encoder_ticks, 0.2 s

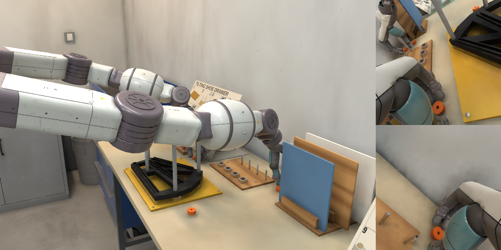R joints 96 10 -71 27 50 -46 16, 1064 -176 23, 1 -14 -99, 100 9 0, 33, tips 21 31 153, 33 84 154, 9 84 154. L joints 103 32 -97 59 123 -51 -64, 879 161 20, 0 0 -100, -27 96 0, 33, tips 21 -31 153, 34 -85 155, 9 -85 154. Torso joints 464. Base. Camera 330 -981 547, 40 87 -30, 91 -42 -1
3145,2160,1243,2351,2620,1522,2224,33,21,31,153,33,84,154,9,84,154,3214,2417,939,2714,3449,1465,1315,33,21,-31,153,34,-85,155,9,-85,154,464,0,0,2048

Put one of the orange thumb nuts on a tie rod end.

3145,2159,1243,2348,2621,1521,2222,32,21,33,153,33,83,155,9,83,155,3215,2417,939,2714,3449,1465,1315,32,21,-33,153,34,-83,155,9,-84,154,464,0,0,2048
